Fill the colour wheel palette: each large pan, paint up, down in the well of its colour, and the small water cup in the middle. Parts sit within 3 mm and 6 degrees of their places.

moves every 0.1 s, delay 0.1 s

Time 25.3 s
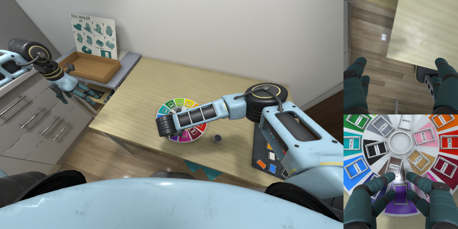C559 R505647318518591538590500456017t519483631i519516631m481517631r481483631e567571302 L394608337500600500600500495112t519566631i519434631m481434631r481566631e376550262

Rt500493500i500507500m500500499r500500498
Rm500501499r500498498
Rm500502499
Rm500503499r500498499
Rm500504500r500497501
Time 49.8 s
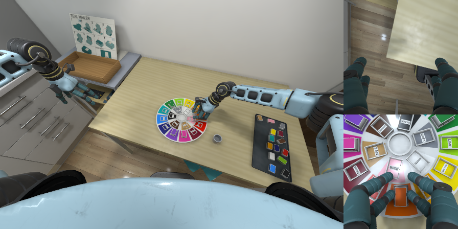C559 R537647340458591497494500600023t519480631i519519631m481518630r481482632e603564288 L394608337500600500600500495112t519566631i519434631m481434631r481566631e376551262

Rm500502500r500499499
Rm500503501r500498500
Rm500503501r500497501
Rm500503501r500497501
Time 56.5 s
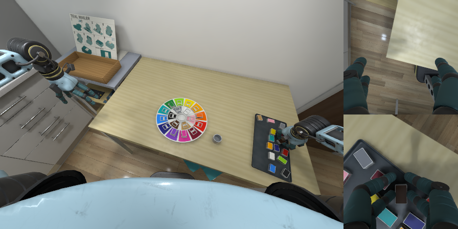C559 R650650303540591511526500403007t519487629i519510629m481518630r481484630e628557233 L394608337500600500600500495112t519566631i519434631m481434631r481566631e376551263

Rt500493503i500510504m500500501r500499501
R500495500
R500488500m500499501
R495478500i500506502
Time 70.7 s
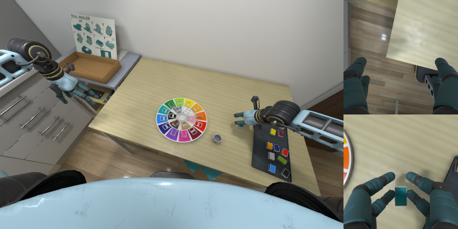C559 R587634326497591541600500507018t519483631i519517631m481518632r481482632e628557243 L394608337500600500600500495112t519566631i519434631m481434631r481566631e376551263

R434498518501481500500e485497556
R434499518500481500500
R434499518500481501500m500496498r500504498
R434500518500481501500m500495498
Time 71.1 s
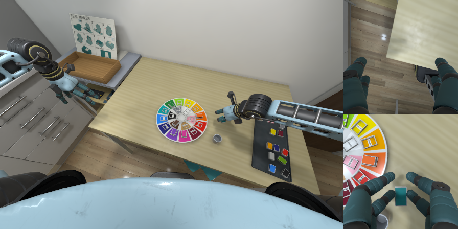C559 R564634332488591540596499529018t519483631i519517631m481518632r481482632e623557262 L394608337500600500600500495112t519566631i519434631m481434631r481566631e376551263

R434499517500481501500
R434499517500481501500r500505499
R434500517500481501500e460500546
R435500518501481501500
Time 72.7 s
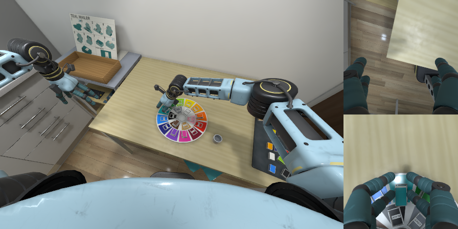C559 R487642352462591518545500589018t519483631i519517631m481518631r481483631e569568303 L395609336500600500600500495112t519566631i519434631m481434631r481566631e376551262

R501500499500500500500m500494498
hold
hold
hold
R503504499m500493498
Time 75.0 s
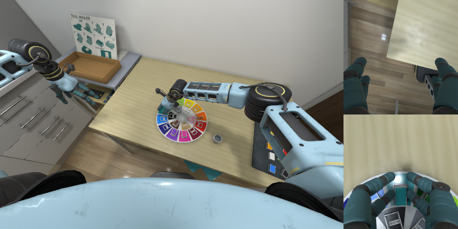C559 R487648352462591518545500589018t519483631i519517631m481517631r481482631e568571302 L395609337500600500600500495112t519566631i519434631m481434631r481566631e376551262

Rt500495500m500502498r500499498
Ri500502500m500503499r500498499
Rm500504501r500498500
Rr500497501
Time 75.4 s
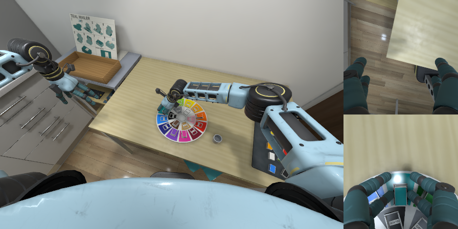C559 R487648352462591518545500589031t519477631i519523631m481519629r481480629e568571302 L394608337500600500600500495112t519566631i519434631m481434631r481566631e376551262

Rm500503502r500497502
Rm500502501
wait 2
R501495499
R501488499
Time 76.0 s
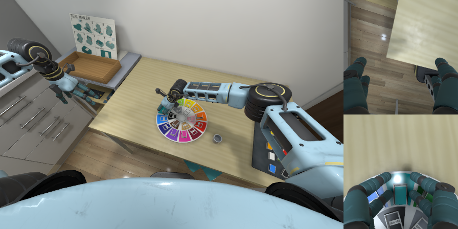C559 R487648352462591518545500589031t519476631i519523631m481523631r481477631e568571302 L394609337500600500600500495112t519566631i519434631m481434631r481566631e376551262

R509481500500502500500
R522476501500505500500
R540477502500509500500
R554481502500512500500
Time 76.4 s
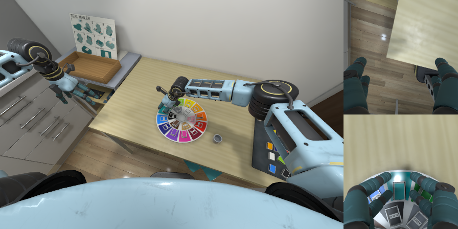C559 R489644352463591519546500589031t519476631i519523631m481523631r481477631e571568302 L394609336500600500600500495112t519566631i519434631m481434631r481566631e376551262

R564487501500515500500e548484487
R568491500500517500500e548486483
R569494497500519500500e547488479
R569495494500519500500e546491475
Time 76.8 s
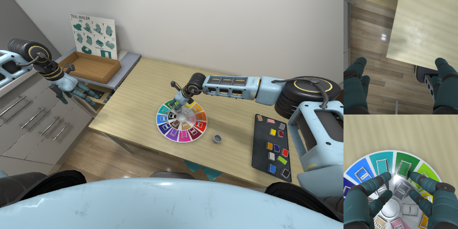C559 R509637354466591526560500580031t519476631i519523631m481523631r481477631e587562298 L394608337500600500600500495112t519566631i519434631m481434631r481566631e376551262

R569496491499519500500e545491471
R569497488499519500500
R568498484499519500500
R568499481500519500500
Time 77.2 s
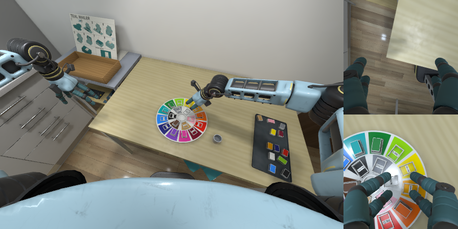C559 R532636352472591532576500565031t519476631i519523631m481523631r481477631e603558289 L394608337500600500600500495112t519566631i519434631m481434631r481566631e376551262

R567499478500519499500
R566500475500520499500
R563500471499520499500
R562500468499520500500
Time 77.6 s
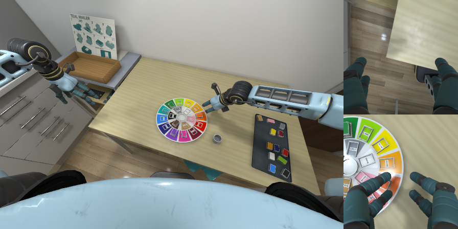C559 R555635345480590538589500546031t519476631i519523631m481523631r481477631e617557274 L394608337500600500600500495112t519566631i519434631m481434631r481566631e376551262

R560500464499519500500
R559500461500519500500
R556501458500519499500
R554501456500519499500
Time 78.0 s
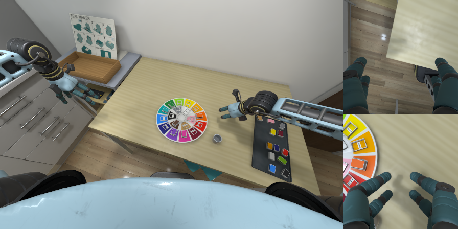C559 R576635334489590541597500525031t519476631i519523631m481523631r481477631e625557255 L394608337500600500600500495112t519566631i519434631m481434631r481566631e376551262

R551502453499519500500
R549501450499519500500
R546502447499519500500e494497434
R543502445499519499500e488499434
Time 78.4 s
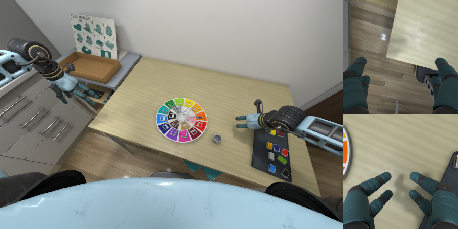C559 R594635319498590543600501503031t519476631i519523631m481523631r481477631e628556233 L394608337500600500600500495112t519566631i519434631m481434631r481566631e376551263

R540503444500519500500
R538504442500520500500
R535505440499520500500
R532506439499519500500
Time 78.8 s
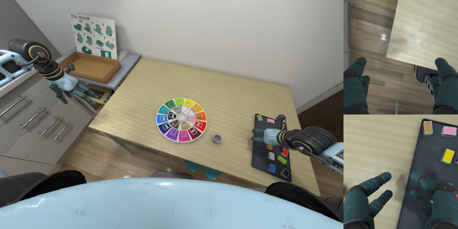C559 R608636300508590542598501480031t519476631i519523631m481523631r481477631e623555210 L394608337500600500600500495112t519566631i519434631m481434631r481566631e376551263

R529508441499518499500e468490451
R524511445500517500500e470489461
R519514456500515500500e479489474
R512516469499512500500e490493488
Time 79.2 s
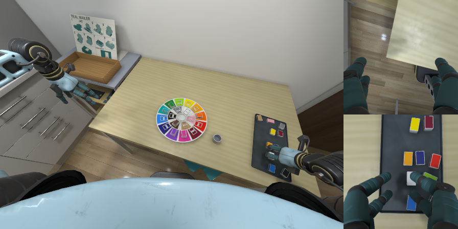C558 R619639281517591539591500459031t519476631i519523631m481523631r481477631e612551193 L394608337500600500600500495112t519566631i519434631m481434631r481566631e376551263

R507514482499508500500e497499497
Re500501500
R501503497500502500500
hold
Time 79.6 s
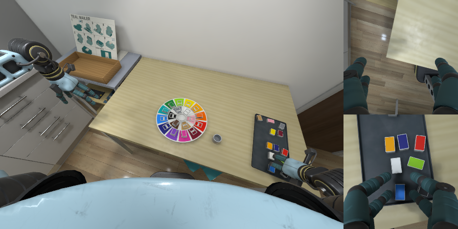C558 R622644272521591536586500449031t519476631i519523631m481523631r481477631e609550190 L394608337500600500600500495112t519566631i519434631m481434631r481566631e376551263

hold
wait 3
R500501500
hold
hold
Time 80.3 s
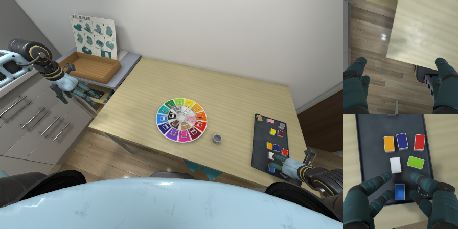C558 R622644272521591536586500449031t519476631i519523631m481523631r481477631e610550190 L394608337500600500600500495112t519566631i519434631m481434631r481566631e376551263

hold
R499505499
R498509500500500499500
R498513500
R499513499
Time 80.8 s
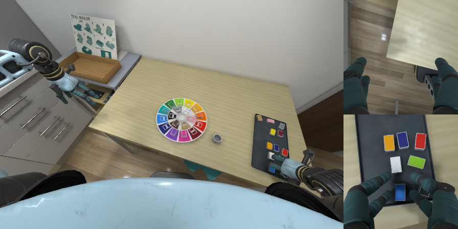C558 R622645273521591536586500449031t519476631i519523631m481523631r481477631e610551190 L394608337500600500600500495112t519566631i519434631m481434631r481566631e376551263

R500510499
R500507499
R500504499
hold
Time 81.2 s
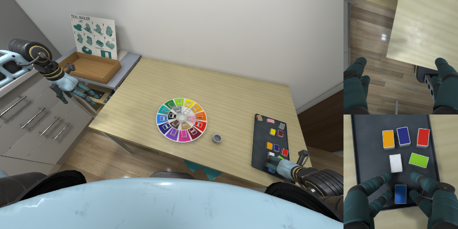C558 R621649273522591536586500449031t519476631i519523631m481523631r481477631e611554191 L394608337500600500600500495112t519566631i519434631m481434631r481566631e376551263

hold
hold
Rt500505500i500495500m500495500r500506500
hold
Rt500505500i500495500m500495500
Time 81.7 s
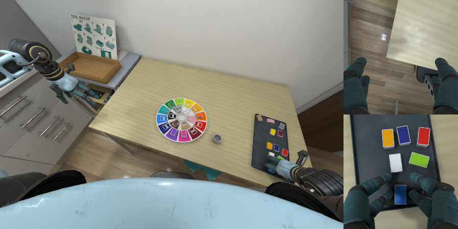C558 R621650272522591536586500449026t519479631i519521631m481521631r481479631e611554192 L394608337500600500600500495112t519566631i519434631m481434631r481566631e376551263

Rt500504499i500494498m500494498r500506498
Rt500509497i500485495m500485495r500515495
Rt500513494i500479491m500478490r500522490
Rt500509496i500486494m500482492r500519492
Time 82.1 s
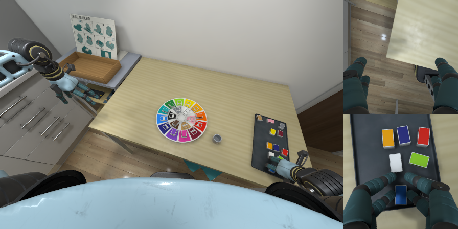C558 R621650272522591536586500449007t519487629i519510628m481517631r481483631e611554192 L394608337500600500600500495112t519566631i519434631m481434631r481566631e376551263

Rt500493503i500510504m500500501r500499500
R500496499
R500489500
R497480505500498500500m500498500r500501500
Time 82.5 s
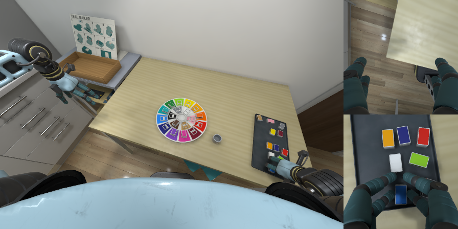C558 R621650272522591536586500449010t519485630i519511629m481519631r481482631e611554191 L394608337500600500600500495112t519566631i519434631m481434631r481566631e376551263

R492473515500495500500
R485471529500489500500
R478475543500484500500m500497499r500502500e520499526
R472481552500479500500e526505536
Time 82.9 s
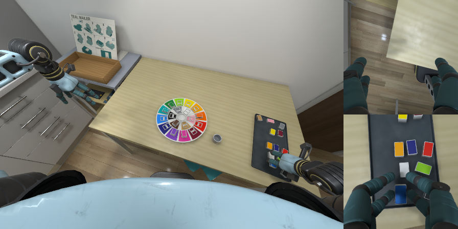C558 R618641279519591538589499455017t519483631i519516631m481518632r481481631e612550193 L394608337500600500600500495112t519566631i519434631m481434631r481566631e376551263

R467487556500477501500r500503500e528512545
R464491556500475501500m500497499
R461493554501475500500
R459494552501475500500r500504499
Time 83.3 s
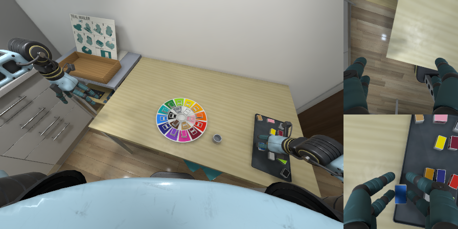C559 R608636295510591540597500477017t519483631i519516631m481518632r481482632e621552207 L394608337500600500600500495112t519566631i519434631m481434631r481566631e376551263

R456495550501475500500
R454496548501475500500
R451496546501474500500m500496498r500504498
R449497543500474501500
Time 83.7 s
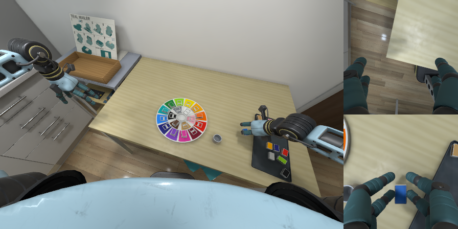C559 R591635315496591542599499510017t519483631i519516631m481518631r481482632e627555227 L394608337500600500600500495112t519566631i519434631m481434631r481566631e376551263

R446497540500474501500r500504498
R444498536500475501500
R442498533501475500500r500505498e487504560
R441499529501475500500m500496499e482503559
